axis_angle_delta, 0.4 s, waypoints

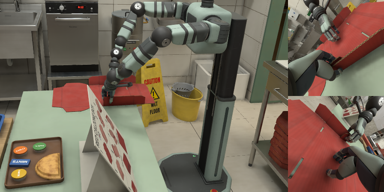R 525 -40 875, 1 1 -100, 34 94 1, 38, tips 12 15 104, 18 65 106, 4 65 105, -10 66 102. L 569 130 889, -1 -1 -100, -22 98 0, 14, tips 13 -30 101, 17 -55 104, 3 -59 104, -11 -60 102. Base. Camera 742 1654 1674, -20 -88 -44, -98 20 5

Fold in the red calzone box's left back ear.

right position: -0.1 -0.1 -1.1; rotation: -0.69 0.31 -0.65 0.8; gripper: 2.4; thumb: 0.0 0.6 0.0; index: 0.0 0.1 0.1; middle: 0.0 0.0 0.0; ring: 0.0 0.0 0.0
left position: -0.1 0.2 -0.1; rotation: 0.16 0.96 0.22 0.1; gripper: 1.3; thumb: 0.1 0.3 0.2; index: 0.0 0.2 0.0; middle: 0.0 0.4 -0.1; ring: 0.0 0.7 0.0
base: 0.0 0.0 0.0
